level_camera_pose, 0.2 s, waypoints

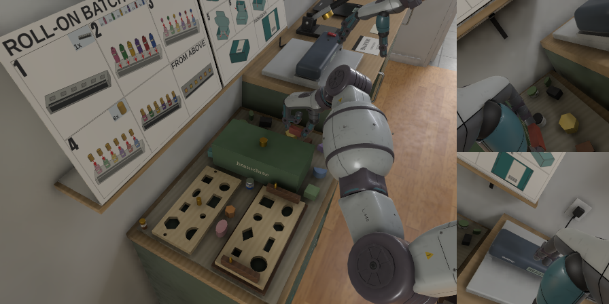R 426 500 989, -3 100 2, -78 -4 63, 119, tips 21 -14 152, 30 130 154, 6 130 155. L 200 665 773, -4 100 3, 80 5 -60, 22, tips 21 -28 153, 22 -86 155, 9 -55 80. Camera 783, -1 70 71, 100 2 0
R607625497497600502422496563119t500500500i500500500m500500500 L550666443496600503580505440022t500500500i500500500m500500500

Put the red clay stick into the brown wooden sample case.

R607625497498600502422497563119 L548655437497600504566505425006t501491498i501509498m500499498
